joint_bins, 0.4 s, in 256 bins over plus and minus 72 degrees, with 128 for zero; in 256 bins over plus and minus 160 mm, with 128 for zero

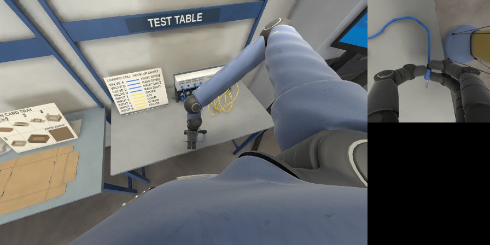R joints 89 36 -130 133 -57 -29 17, 441 -175 52, 2 2 -100, -95 32 -1, 4, tips 0 -15 159, 15 10 160, -15 12 161. Torso joints 898. Base. Head -17 57. Camera 124 -26 850, 51 -16 -84, -29 -96 0

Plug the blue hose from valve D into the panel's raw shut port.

138 153 121 136 129 129 135 0 128 128 128 128 128 128 128 128 128 121 128 128 128 128 128
